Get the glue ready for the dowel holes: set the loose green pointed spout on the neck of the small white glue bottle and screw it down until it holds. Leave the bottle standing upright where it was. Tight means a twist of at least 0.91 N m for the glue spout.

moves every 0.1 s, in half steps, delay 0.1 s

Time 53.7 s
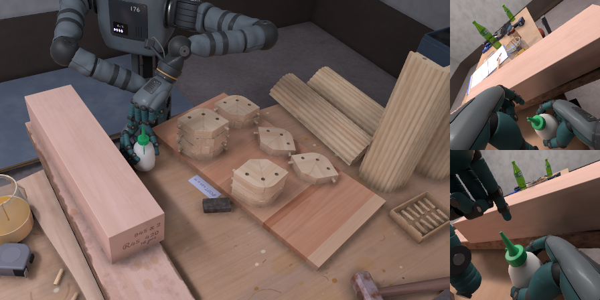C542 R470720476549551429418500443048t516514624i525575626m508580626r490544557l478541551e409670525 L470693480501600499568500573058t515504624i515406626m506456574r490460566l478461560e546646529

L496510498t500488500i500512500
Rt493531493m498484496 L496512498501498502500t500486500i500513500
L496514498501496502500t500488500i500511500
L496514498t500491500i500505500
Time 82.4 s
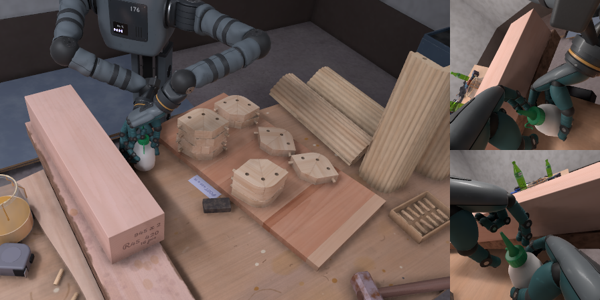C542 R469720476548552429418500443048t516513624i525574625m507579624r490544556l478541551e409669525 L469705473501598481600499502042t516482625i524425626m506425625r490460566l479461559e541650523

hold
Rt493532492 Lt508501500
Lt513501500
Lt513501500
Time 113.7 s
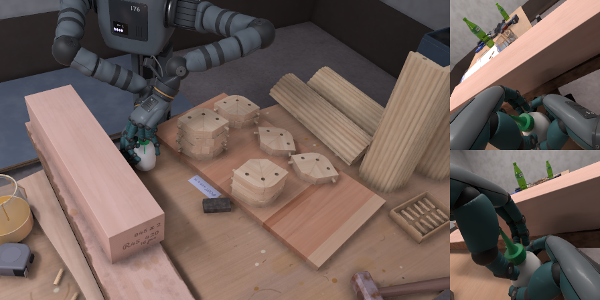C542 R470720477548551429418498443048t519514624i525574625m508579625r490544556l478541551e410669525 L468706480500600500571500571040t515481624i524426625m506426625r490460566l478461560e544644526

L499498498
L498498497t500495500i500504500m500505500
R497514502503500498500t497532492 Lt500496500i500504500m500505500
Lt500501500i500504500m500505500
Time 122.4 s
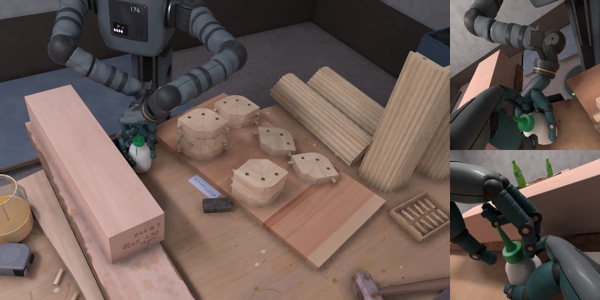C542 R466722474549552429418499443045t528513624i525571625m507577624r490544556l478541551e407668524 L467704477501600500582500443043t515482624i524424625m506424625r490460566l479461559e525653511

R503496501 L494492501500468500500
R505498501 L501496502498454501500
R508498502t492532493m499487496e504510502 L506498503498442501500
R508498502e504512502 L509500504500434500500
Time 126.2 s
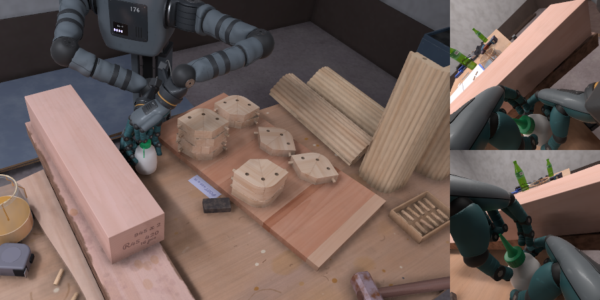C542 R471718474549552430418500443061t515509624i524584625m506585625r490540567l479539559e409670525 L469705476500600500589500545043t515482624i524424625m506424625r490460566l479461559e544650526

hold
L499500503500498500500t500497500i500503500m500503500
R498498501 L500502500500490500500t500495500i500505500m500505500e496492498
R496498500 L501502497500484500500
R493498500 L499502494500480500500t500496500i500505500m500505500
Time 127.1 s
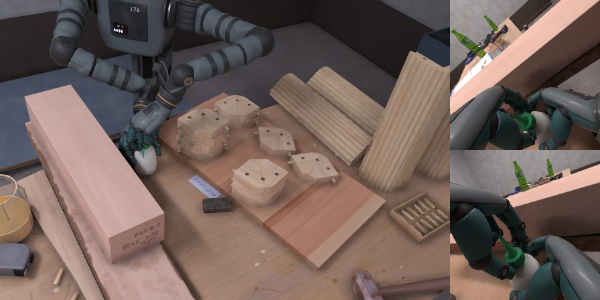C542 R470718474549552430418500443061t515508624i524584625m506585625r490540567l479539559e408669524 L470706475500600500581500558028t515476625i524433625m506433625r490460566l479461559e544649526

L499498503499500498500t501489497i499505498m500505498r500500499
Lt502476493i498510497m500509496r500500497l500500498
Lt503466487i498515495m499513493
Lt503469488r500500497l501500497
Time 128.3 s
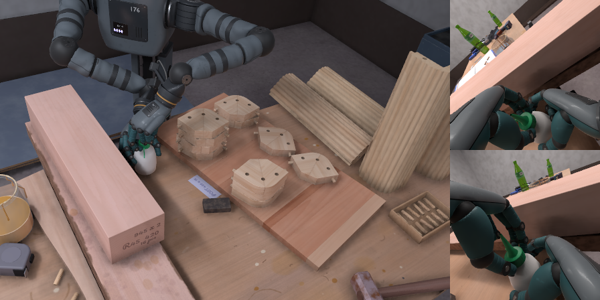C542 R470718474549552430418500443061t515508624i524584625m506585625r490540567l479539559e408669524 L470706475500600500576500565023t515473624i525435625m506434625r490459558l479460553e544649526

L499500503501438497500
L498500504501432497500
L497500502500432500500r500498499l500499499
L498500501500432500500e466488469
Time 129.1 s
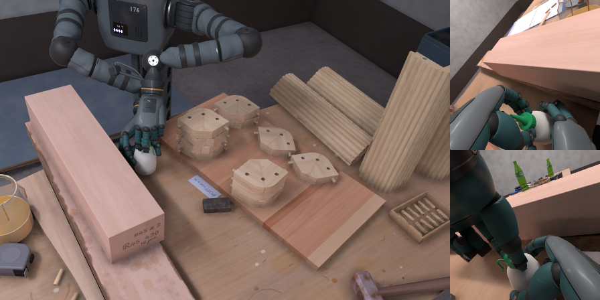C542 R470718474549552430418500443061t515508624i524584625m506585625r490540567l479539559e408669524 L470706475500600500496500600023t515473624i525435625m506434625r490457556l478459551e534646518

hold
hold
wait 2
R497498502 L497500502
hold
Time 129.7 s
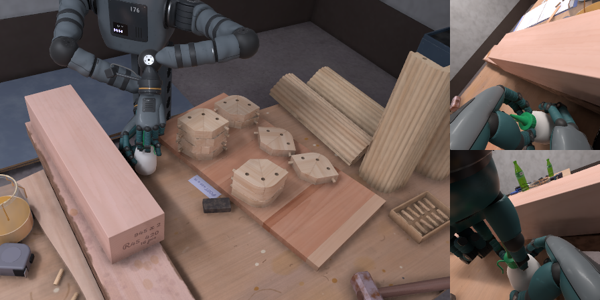C542 R470718474549552430418500443061t515508624i524584625m506585625r490540567l479539559e408669524 L470706475500600500490500599023t515473624i525435625m506434625r490457556l478459551e532646516

L498498504
hold
hold
hold
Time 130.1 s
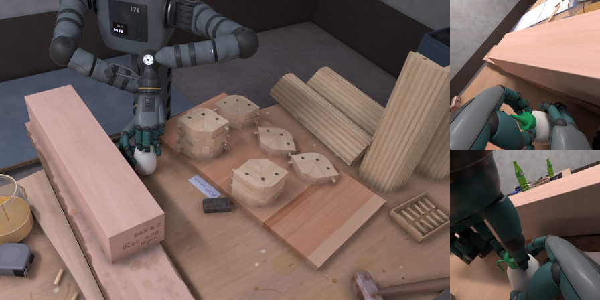C542 R470718474549552430418500443061t515508624i524584625m506585625r490540567l479539559e408669524 L470706475501600500490500599023t515473624i525435625m506434625r490457556l478459551e532646516

Rt500506500i500495500m500495500
hold
Rt500501500i500495500m500495500
R498498501i500495500m500501500
Ri500495500
Ri500495500
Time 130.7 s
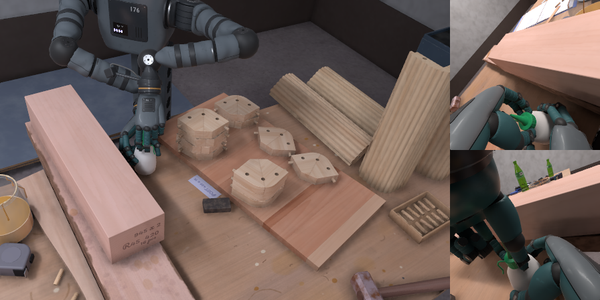C542 R470718474549552430418500443057t515509624i524578625m506583625r490540567l479539559e408669524 L470706475500600500490500600023t516473624i525435625m506434625r490457556l478459551e532646516

Rt501508500i499498500m500496500r500500499
Rt502522498i499492499m500490499r500500497l500500498
Rt503534494i498486497m499485497
Rt503534493i499484497m499485496r500500497l501500497
R498500501t502534492i498482496m499482495r500500497
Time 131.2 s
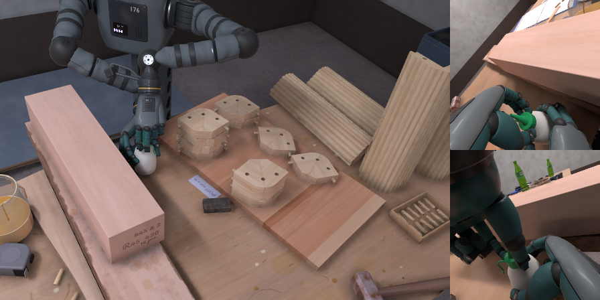C542 R470718474549552430418500443052t515512624i524577625m506581625r490540564l479539558e408669524 L470706475500600500490500600023t516473624i525435625m506435625r490457556l478459551e532646516

R499500498r500500497l501500498
R501500497r500500497l500500498
R500500496m500483496r500500497l500500498 Lt502470489i496517494
R500500496
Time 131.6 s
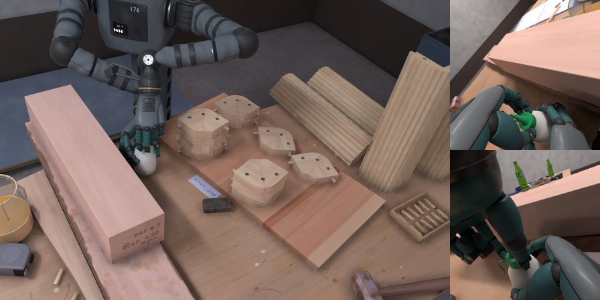C542 R470718473549552429418500443051t514512624i523576625m506581625r490540561l479540555e409669524 L470706475501600499490501599023t516472624i525435625m506434625r490457556l478459551e532646516

R500500496t503534492r500501497l500501498
R500500496
hold
R498500497i499484497r500501499l500501499 L497500506503500501500
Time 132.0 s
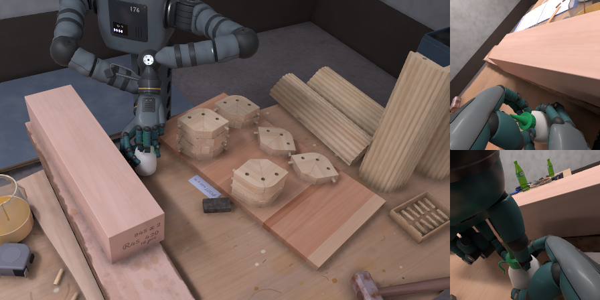C542 R471718473549552430418500443051t514512624i523575625m506580625r490540558l479540553e409669524 L470706474501600499490501599023t515472624i523434625m506434625r490457556l478459551e532646516

hold
hold
Rr499501499l500501499
hold
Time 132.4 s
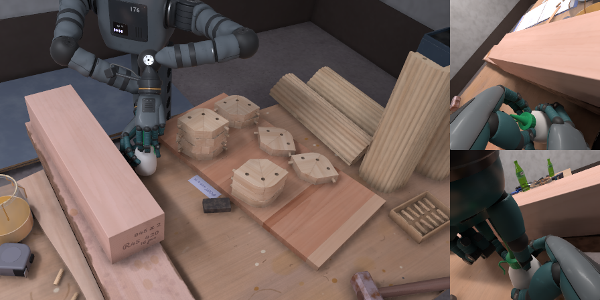C542 R471718472549552430418500443050t514512624i524575625m506580625r490541557l478541552e409669524 L470706474500600500490500599023t516472624i523434625m506434625r490457556l478459551e532646516

Lt501471489m500516493
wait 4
R499502498
R499504498
R498508497
R498512497
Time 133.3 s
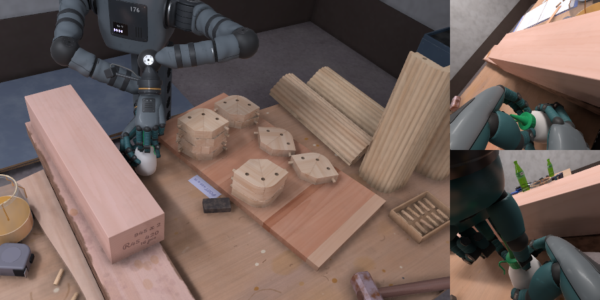C542 R471718472549551430418500443050t515512624i524575625m506580625r490542556l478542551e409669524 L470706474500600500489500599023t515472624i523434626m506434625r490457556l478459551e532646516

R499514498
R499518498e510502501
hold
R497516499
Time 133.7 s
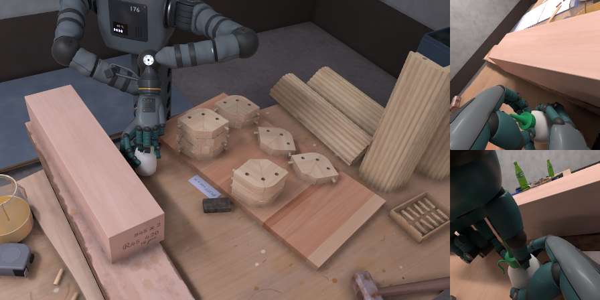C542 R471719472549551429418499443049t517513624i525574625m507580624r490542556l478542551e410669525 L470706474500600500489500599023t515471624i523433626m506433625r490457556l478459551e532646516

R497516499
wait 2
R498516504 L496500505
R497516506 L498500504
R497516506
R497514506 L498498504
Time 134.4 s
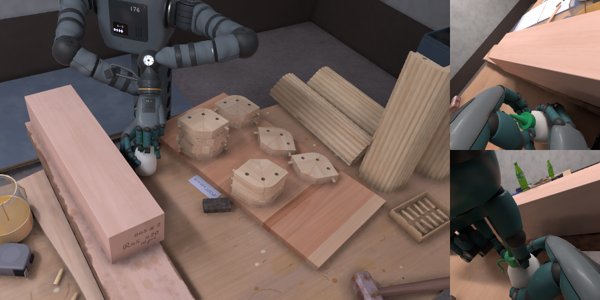C542 R471719472549550429418499443049t517513624i525575625m507580624r490542556l478542551e410669525 L470706474500600500490500599023t515472624i523433626m506434625r490457556l478459551e532646516

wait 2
L501500502500538500500
L504500500500576500500t500472489e552506541
L506500499500584500500
L502500496501580502500t493471488i499519493m500513494e536502534
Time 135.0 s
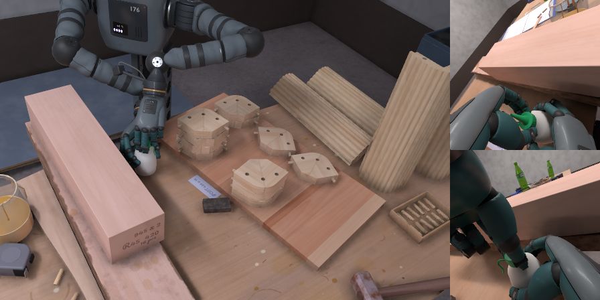C542 R471719472548550429418499443049t518513624i525575625m507580624r490542556l478542551e410669525 L470706474501600500517500599022t520472624i522433625m506436625r490457556l478459551e538646520

L501498497498558501500t489471488m500510495
L500498500498526501500t484471488m500508496
hold
Lt480472488i499520493
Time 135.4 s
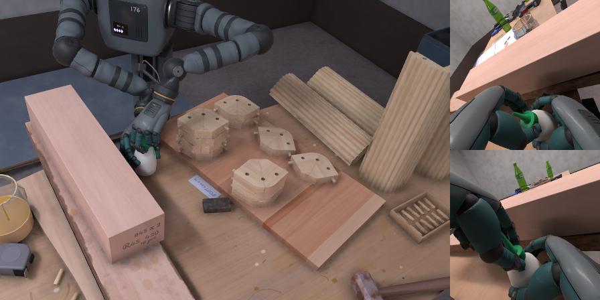C542 R470719472548551428417498444049t519513624i525575625m507580624r490542556l478542551e410669525 L471706473500600500554500584020t528471623i523433625m505440623r490457556l478459551e543647525

hold
Rt497534492r500501499 L498498501500524500500
L495498499500552500500
L495498499498548501500
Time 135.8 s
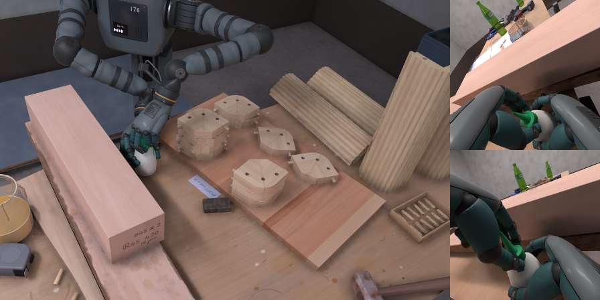C542 R470719472547551428417498445049t520513624i525575625m507580624r490542556l478542551e411669525 L471706473500600501563499578019t528471623i524433625m505440623r490457556l478459551e543647525

Rt495534492r500501500 L496498500498524501500
L496498500t483471488m502505498
hold
Lt494475491i498519494m500503499
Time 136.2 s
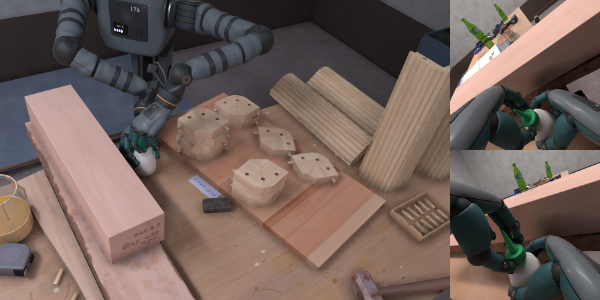C542 R470719472547551428417499444049t520513624i525575625m506580624r490543556l478542551e410669525 L471706472501600500573499568015t511468622i524433625m506443623r490457556l478459551e543648525

Lt506494499i499507498m499500500
Rt494533492 Lt508505502i499498501m499498501
Lt508506501i499497500m500497500
L496498505t508505501i500496500m500496501
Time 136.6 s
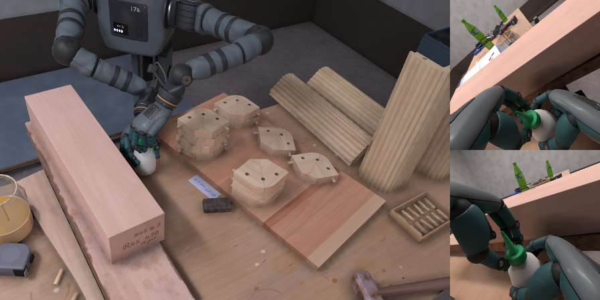C542 R470719473548551428417499444049t517514624i525575625m507580624r490543556l478542551e410669525 L471706472500600500574500567017t510470623i524432626m505443623r490457556l478459551e543648525

Lt508503500i500496500m500496500
Lt507503500i500495500m500495501
Lt504505500i500497500m500491501r500502504l500501504
Rt499532493 Li500499500m500491502r500501504l500501503
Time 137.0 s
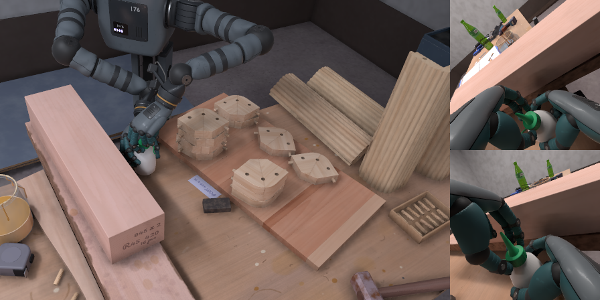C542 R470719473549551429418499443049t516514624i525575625m507580624r490543556l478542551e410669525 L470706472500600500575500567029t517477624i524427625m506437623r490457556l478459551e543648525

Lt500503501i500502500r500502507l501502505
Lt498500501m501497501l500500503
Lt497499501i500501500r500500504l500500503
L498500504t498498500m501499500r500500502l500500503
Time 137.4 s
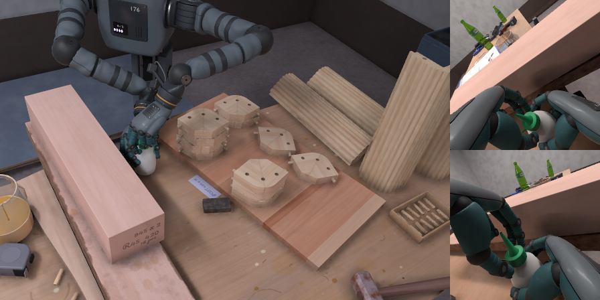C542 R470719473549551429418499443049t516514624i525575625m507580624r490543556l478542551e410669525 L470706473500600500574500567036t517480625i524428625m506429625r490460563l478460556e543648525

L496500505500486500500r500500502l501500502
L496500505500468500500
L497500506499448498500r500500502l501500501
L495500508501430497500e484510481
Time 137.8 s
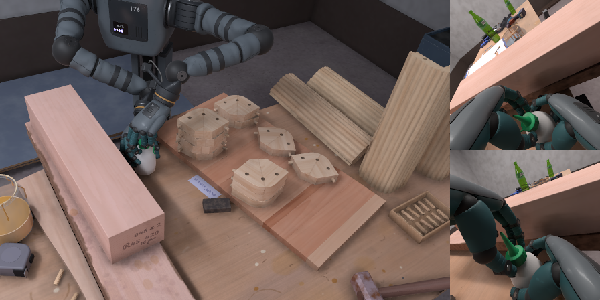C542 R470719473549551429418499443049t516514624i525575625m507580624r490543556l478542551e410669525 L470706473500600500562499578035t515478625i524428625m507429625r490459565l479460558e543647525

L495498503500420500500l500501501e467514468
L496498500500412500500
L497498502498426501500
L498498501497462499500
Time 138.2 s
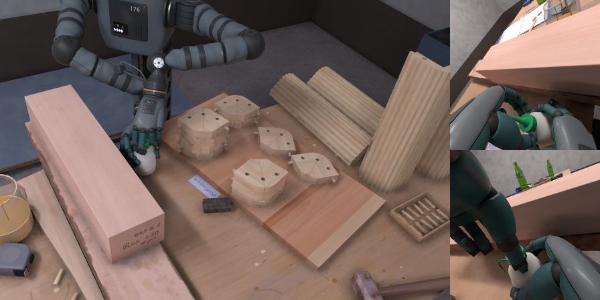C542 R470719473549551429418499443049t516514624i525575625m507580624r490543556l478542551e410669525 L469706474500600500507500600035t515478625i524428625m507428625r490460566l479461560e537649519

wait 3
Lt499500500
hold
L498500501
Rt500533493 Lt499499500
hold
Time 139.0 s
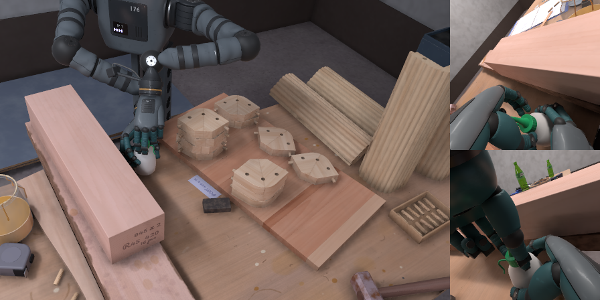C542 R470719473549551429418499443049t516514624i525575625m507580624r490543556l478542551e410669525 L469706473501600500497500600035t515479625i524428625m507428625r490460566l478461560e533648516

hold
L498500504t500499500i500505500m500504501
hold
L498500504i500505500m500505500
Li500505500m500506500
Li500505500m500506500
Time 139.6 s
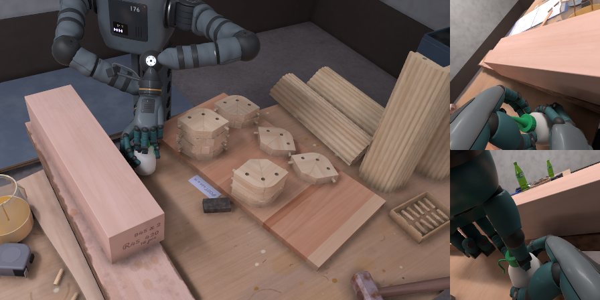C542 R470719473549551429418499443049t517514624i525575625m507580624r490543556l478542551e410669525 L469706474501600500497500600030t515478625i524433625m507432626r490460566l478461560e533648516

Li500506500m500501500
Lt500497500i500501500m499502499
Lt501485497i499506498m499508497r500500498l500500499
Lt502474492i498512495m499514494r500500497l501500497
Li498513495
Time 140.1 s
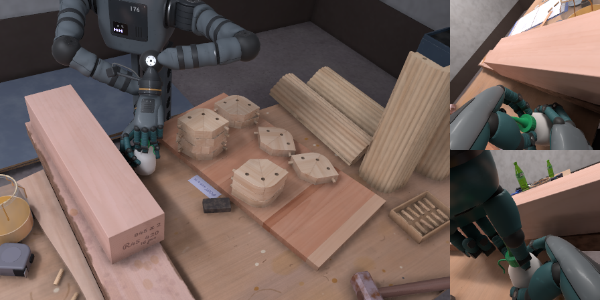C542 R470719473549551429418499443049t517514624i525575625m507580624r490543556l478542551e410669525 L469706474501600500497500600025t515476625i524437626m506435626r490460566l478461560e533648516

Lt502478493i498512496m500512495r500500497l501499497
Lr500500497l501499497
Lr500500497
Lr500500497l500500498
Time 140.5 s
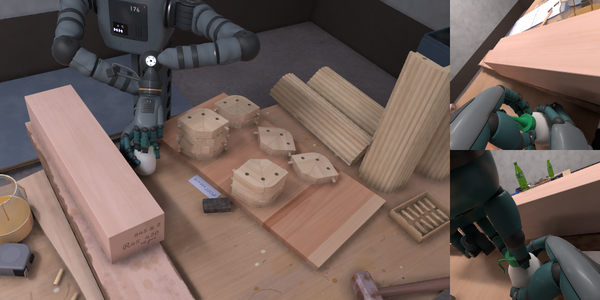C542 R470719473549551429418499443049t517514624i525575625m507580624r490543556l478542551e410669525 L469706474501600500497500600023t515475624i524437625m507436625r490460561l479460555e533648516

hold
Lr500499497l500500498
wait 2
Lr499499498l500499499
Rt501533492
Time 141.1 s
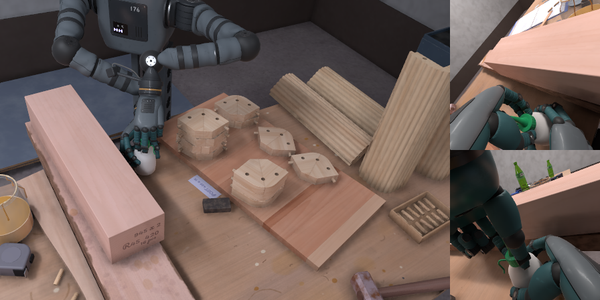C542 R470719473549551429418499443049t517514624i525575625m507580624r490543556l478542551e410669525 L469706474501600500497500600023t515475624i524437625m507436625r490458557l479459552e533648516

hold
Lr500498499l500499499
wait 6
L499500503501506502500
L501500502501538502500
L504500502502572499500
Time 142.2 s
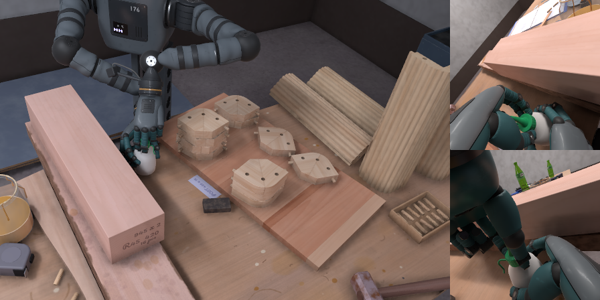C542 R470719473549551429418499443049t517514624i525575625m507580624r490543556l478542551e410669525 L469706474500600500499500600023t515475624i524437625m507436625r490457556l478458551e534648517

L505500501502582499500t499475492i497513495m499513494e544502539
L504500500500580500500t495472490i497516494m499513494
L503498498498558501500t492470489i497519493m500514494
L502498499498526501500t488471489m500512494
